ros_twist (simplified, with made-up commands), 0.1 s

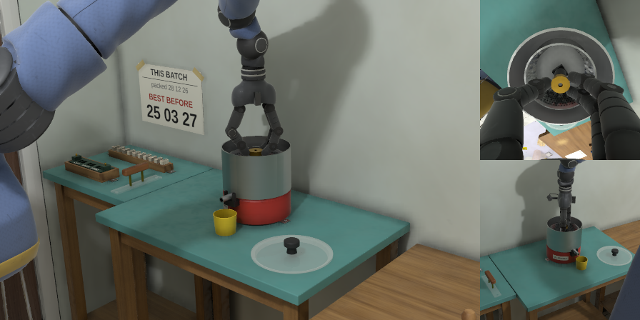R 794 -248 178, -1 -1 -100, 69 -72 0, 27, tips 0 -27 176, 15 23 178, -15 23 178. Camera -559 -1104 684, 79 53 -32, 55 -84 -3

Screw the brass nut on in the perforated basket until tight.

twist: {linear: {x: 0.000, y: 0.000, z: 0.000}, angular: {x: 0.01, y: 0.01, z: 0.04}}
gripper: {position: 0.010}
thumb: {thumb_x: 0.000, thumb_y: -0.013, thumb_z: -0.003}
index: {index_x: 0.000, index_y: 0.011, index_z: -0.006}
middle: {middle_x: 0.000, middle_y: 0.010, middle_z: -0.006}
